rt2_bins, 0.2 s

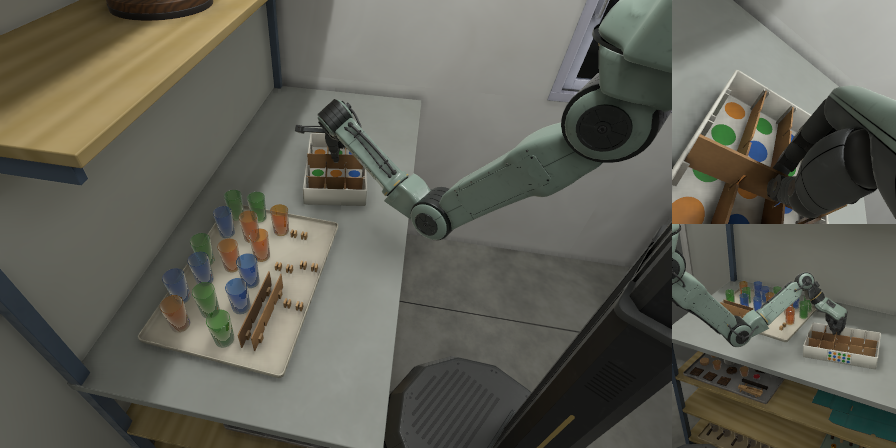R 726 -91 96, 7 -9 -99, 54 -83 11, 0, tips 20 48 148, 22 65 150, 8 54 76, -13 51 67. Base. Camera -2 673 817, 50 -52 -69, -72 -70 1

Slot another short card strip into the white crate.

0 128 128 116 129 127 128 255 128 128 128 128 128 128 128 128 128 128 128 128 128 128 128
